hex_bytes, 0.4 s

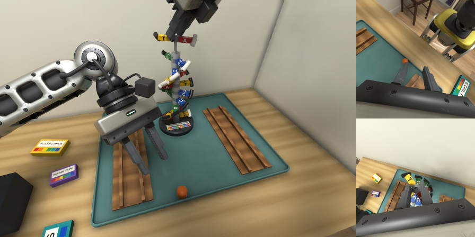R -6 107 447, -46 77 45, 70 0 71, 23. L -50 281 188, 44 79 -44, -70 0 -71, 37. Base. Head -12 42. Camera 429, 0 66 75, 100 0 0

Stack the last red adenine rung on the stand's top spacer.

7538028D3800800800FFF735663B8462C7F8A5EA91800800800800800
